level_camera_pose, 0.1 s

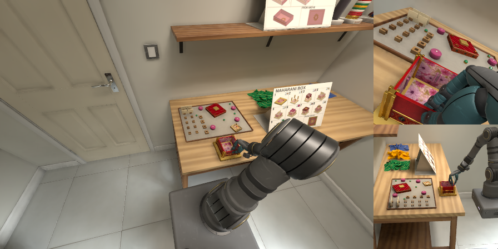R 257 612 352, -35 94 0, -9 -3 100, 0, tips 12 31 104, 18 43 106, 3 45 105. Base. Camera 681, 0 75 67, 100 0 0
R564653338465594500491497600000t500500500i500500500m500500500 B500500500

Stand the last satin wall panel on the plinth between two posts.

R564653338465594500492497600000t501510496i500496499m500498499
